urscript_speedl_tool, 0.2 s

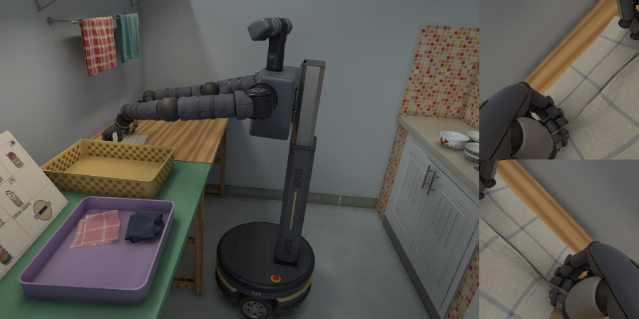R -536 665 1647, -1 100 0, -99 -1 -10, 2, tips 16 45 121, 21 60 124, 4 62 124, -13 59 122, -28 61 109. L -553 665 1465, -1 100 1, 95 1 -32, 0, tips 16 -45 121, 21 -60 125, 4 -60 124, -12 -58 122, -28 -60 109. Base. Camera 679, 2 43 90, 100 -5 0

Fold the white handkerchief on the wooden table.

speedl(in_tool([0.002, 0.002, -0.070, 0.00, 0.00, 0.00]), a=5) # right
rq_move(254) # right
set_thumb([0.000, 0.007, -0.003]) # right
set_index([0.005, -0.004, 0.001]) # right
set_middle([0.001, -0.006, 0.001]) # right
set_ring([0.000, 0.000, 0.000]) # right
set_little([0.000, -0.006, 0.000]) # right
speedl(in_tool([0.000, -0.001, -0.068, 0.00, 0.00, 0.00]), a=5) # left
rq_move(255) # left
set_thumb([0.000, 0.000, 0.000]) # left
set_index([0.000, 0.000, 0.000]) # left
set_middle([0.000, 0.000, 0.000]) # left
set_ring([0.000, 0.000, 0.000]) # left
set_little([0.000, 0.000, 0.000]) # left
set_base([0.000, 0.000, 0.00])
